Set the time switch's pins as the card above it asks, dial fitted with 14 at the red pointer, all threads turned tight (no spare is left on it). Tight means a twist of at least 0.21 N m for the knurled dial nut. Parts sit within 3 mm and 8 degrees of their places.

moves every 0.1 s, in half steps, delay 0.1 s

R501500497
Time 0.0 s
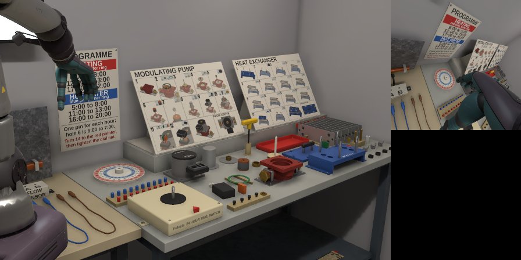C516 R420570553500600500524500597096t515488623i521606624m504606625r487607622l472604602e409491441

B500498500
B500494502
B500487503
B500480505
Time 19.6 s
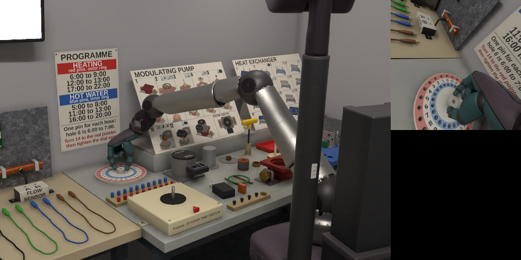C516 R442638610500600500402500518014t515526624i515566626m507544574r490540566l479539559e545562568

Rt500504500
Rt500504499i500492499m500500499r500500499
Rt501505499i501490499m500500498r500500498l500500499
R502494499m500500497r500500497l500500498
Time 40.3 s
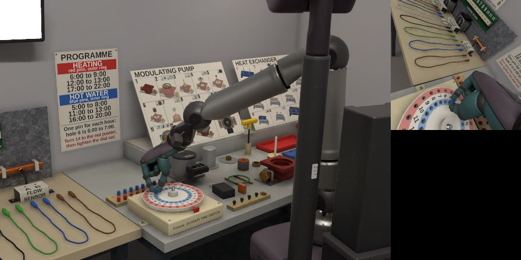C516 R476627544500600500403500523000t515536624i516556626m507545563r490542556l478541551e580534525

R503506501
R503504501
Rt503512497r500501499l500501500
hold
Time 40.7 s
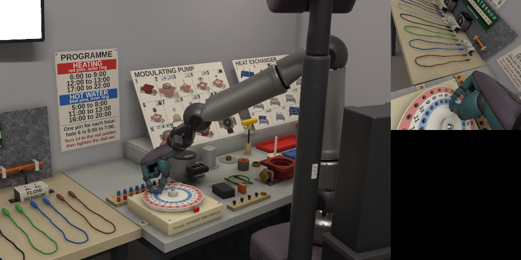C516 R476628544500600500403500523000t515536624i516555626m507545563r490542556l478541551e579534525

hold
R503500501500502500500
R501500504500504500500
R502500506500506500500
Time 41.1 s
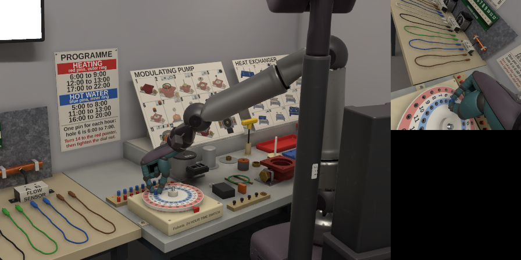C516 R476628544500600500403500523000t515535625i516555626m507545563r490543556l478542551e579534525

R502500506500508500500
hold
hold
hold
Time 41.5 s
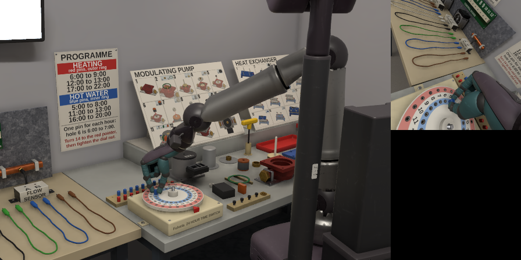C516 R476628545500600500404500527000t516535625i516555626m507545563r490543556l478542551e579534525

hold
R503500503500506500500
R503500507500510500500
hold
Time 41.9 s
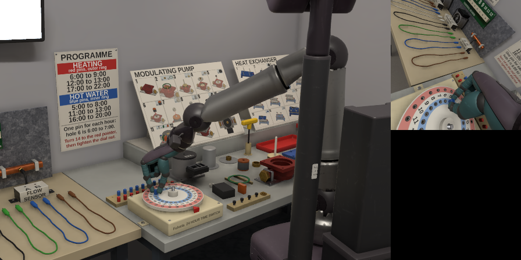C516 R476628545500600500404500529000t516535625i516555626m507545563r490543556l478542551e579534525

hold
hold
hold
R502500499t500513496
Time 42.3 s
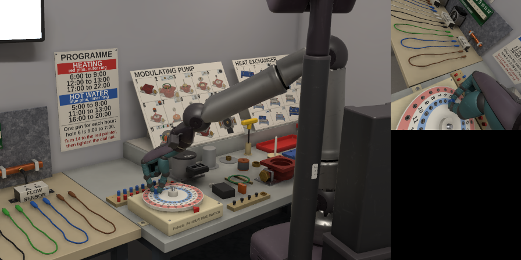C516 R476628545500600500405500531000t516535625i516555626m507545563r490543556l478542551e579534525

R502502499500498500500
hold
hold
hold
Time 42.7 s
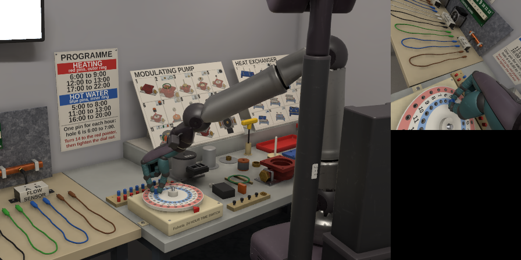C516 R476628545500600500405500531000t515535625i516555626m507545563r490543556l478542551e579534525

R502500499500498500500
R502500499500496500500
hold
hold
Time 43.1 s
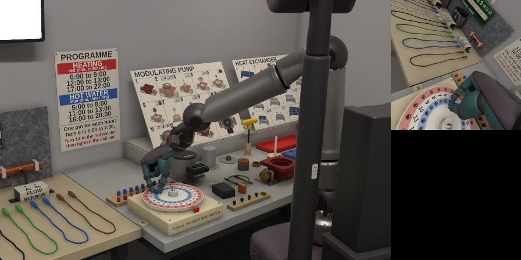C516 R476628545500600500404500529000t515535625i516555626m507545563r490543556l478542551e579534525

hold
hold
Rt501506498i501494498
Rt501500500i500499500
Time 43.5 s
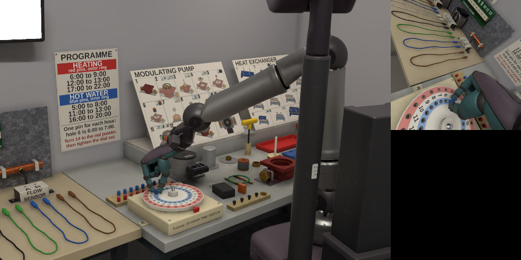C516 R476628545500600500404500529000t515535625i516555626m507545563r490543556l478542551e579534525

Rt500498500i500502500
Rt500496500i500504500
Rt500494499i499508499m500500502r500499502l500499501
Rm500498506r500497503l501498505
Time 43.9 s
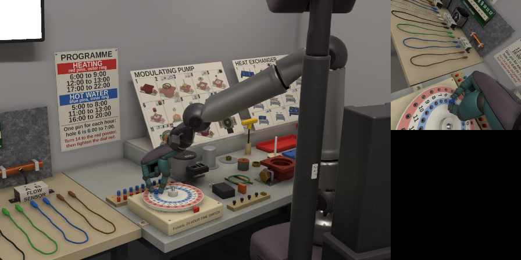C516 R476629545500600500404501529005t515532625i516558626m507545563r490543556l478542551e579534525

Rt499500500i499504500m500499504r500498506l500499503
Rt500502500m500499506r500499504l501499505
R502490499i500499500m500500505l500500503
R502478499m500500505r500500502
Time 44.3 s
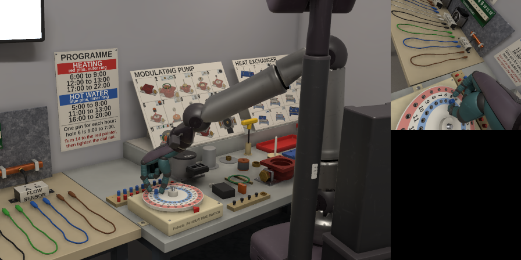C516 R476629545500600500404500529008t515530624i515564626m507543570r490540561l478540556e579534525

R491464505r500500502l500500502
R471456519m500500502r500500502
R442460539r500500502
R417476557r500500502l501499501
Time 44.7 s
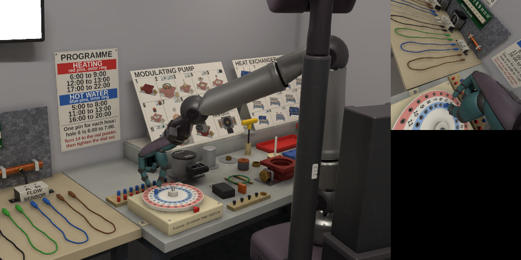C516 R473623547500600500404500529007t515531624i515563626m507544574r490540564l478540558e579534525

R400494569500502500500r500500502
R395506573
R405528565501502502500
R424558549
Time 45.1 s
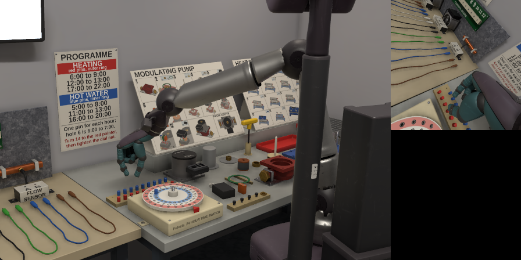C516 R456622558501600499404501530007t515531624i515563626m507543574r490540566l479539559e566538535

R451578533
R476582515
R491564505
R502542499501502502500
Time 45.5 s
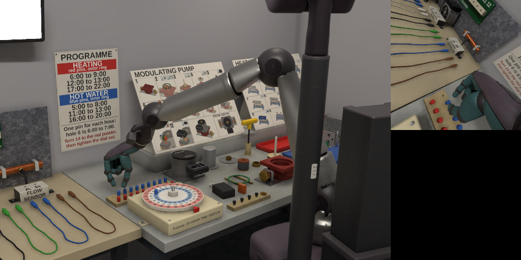C516 R447634564500600499405501530007t515531624i515563626m507544574r490540566l479539559e553544543

R502522499
hold
hold
hold
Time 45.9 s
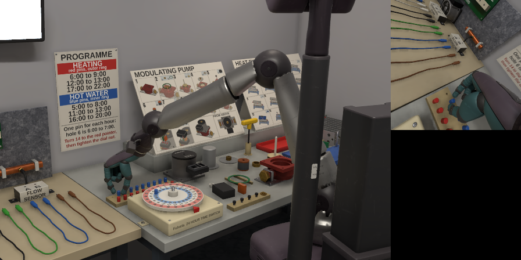C516 R447639564500600500405500531007t515531624i515563626m507544574r490540566l479539559e551545543

R504498499
hold
Rt500504500i501495500
hold
Rt500504500i501495500
Rt500504500i501495500
Rt500504500i500495500
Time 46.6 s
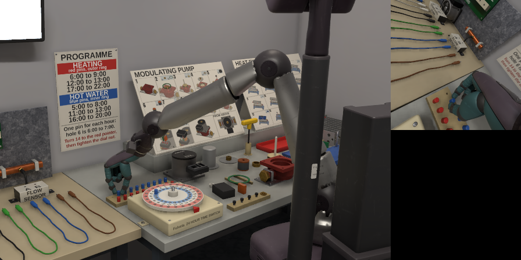C516 R447639564500600500405500531002t515534624i516558626m507544574r490540566l479539559e551545543

Rt500502499i500497498
Rt501506498i501493497m500500498r500500498l500500499
Rt501511496i502489495m500500497r500500497l500500497
R502490499m500500497r500500497l501500497
